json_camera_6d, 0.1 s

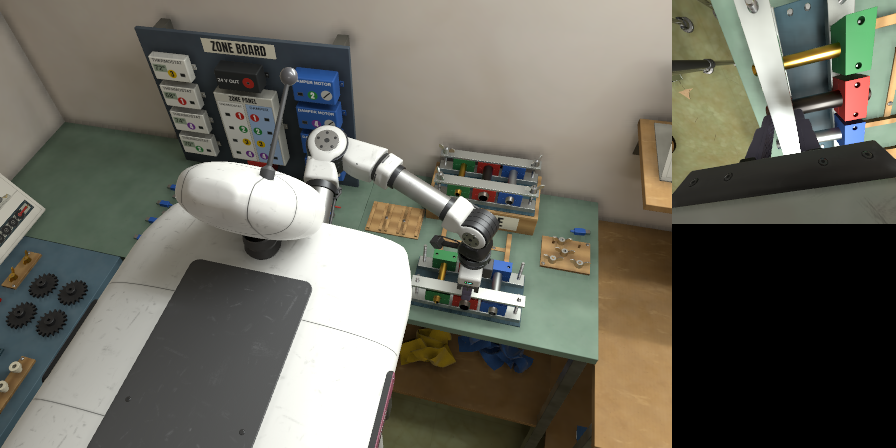R 309 152 1282, 8 64 76, 28 -75 60, 29. Base. Camera 2034, -8 -64 -76
{"arm": {"position": [0.309, 0.152, 1.282], "rotation": [-0.955, -0.169, 0.243, 0.284, -0.750, 0.597], "gripper": 0.029}, "base": [0.000, 0.000, 0.000]}

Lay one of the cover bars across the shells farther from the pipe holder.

{"arm": {"position": [0.309, 0.157, 1.287], "rotation": [-0.955, -0.169, 0.243, 0.285, -0.751, 0.596], "gripper": 0.000}, "base": [0.000, 0.000, 0.000]}
